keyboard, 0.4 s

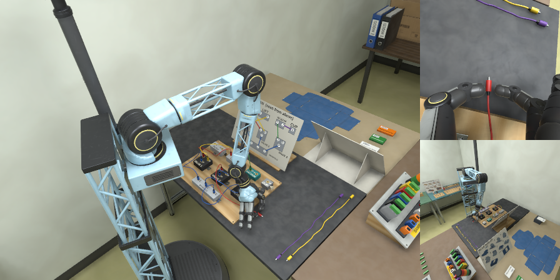R 104 1372 959, 34 86 -37, -60 -11 -79, 17, tips 0 -21 158, 30 125 157, 0 19 160, -30 123 158. Camera 1393, -7 66 75, 99 11 0

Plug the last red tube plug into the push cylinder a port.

> d2 f7 s3 x1
